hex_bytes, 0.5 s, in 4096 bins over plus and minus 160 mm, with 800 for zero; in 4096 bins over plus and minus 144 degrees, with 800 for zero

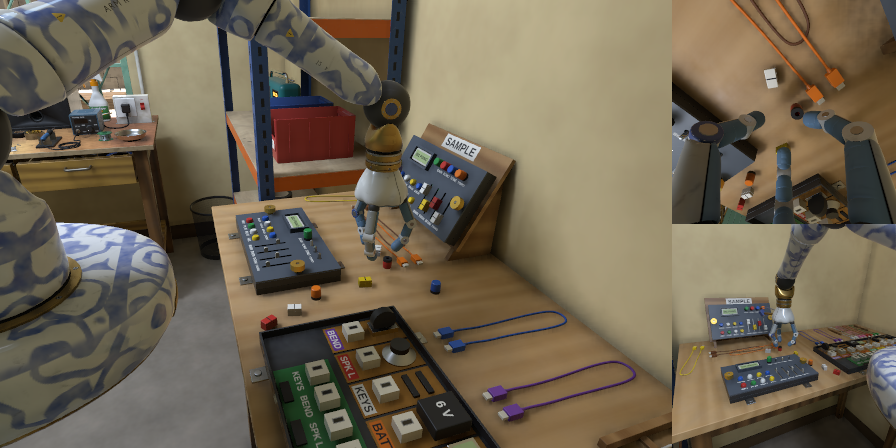R 82 376 698, 0 100 0, 61 0 -79, 49, tips 0 -33 147, 28 16 146, -28 16 146. Base. Camera 426, 1 43 90, 100 -1 0

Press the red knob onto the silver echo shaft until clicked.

84E82882B7FF7FF86DBFE8008608037B57D880284F7D87FD800800800
